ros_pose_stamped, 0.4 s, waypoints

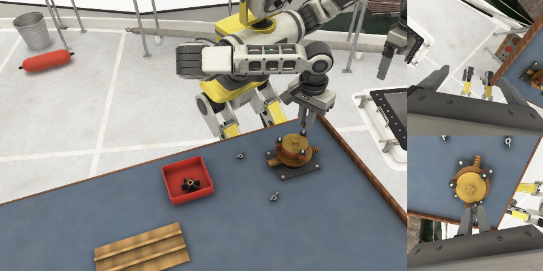R 418 -158 965, 0 0 -100, -98 -20 0, 13. L 459 131 1041, 0 0 -100, 0 -100 0, 110. Base. Camera 857 -721 1642, -61 34 -72, 55 83 -8
right_pose: {position: {x: 0.4176, y: -0.1579, z: 0.9650}, orientation: {x: 0.773, y: -0.634, z: 0.001, w: 0.001}}
right_gripper: {position: 0.0128}
left_pose: {position: {x: 0.4588, y: 0.1314, z: 1.0412}, orientation: {x: 1.000, y: 0.000, z: 0.000, w: 0.000}}
left_gripper: {position: 0.1100}
base: {forward: 0.0000, left: 0.0000, turn_left: 0.000}

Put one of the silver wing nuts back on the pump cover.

right_pose: {position: {x: 0.4149, y: -0.1585, z: 0.9530}, orientation: {x: 0.768, y: -0.640, z: 0.001, w: 0.000}}
right_gripper: {position: 0.0000}
left_pose: {position: {x: 0.4592, y: 0.1317, z: 1.0409}, orientation: {x: 1.000, y: 0.000, z: 0.000, w: 0.000}}
base: {forward: -0.0004, left: 0.0001, turn_left: 0.000}
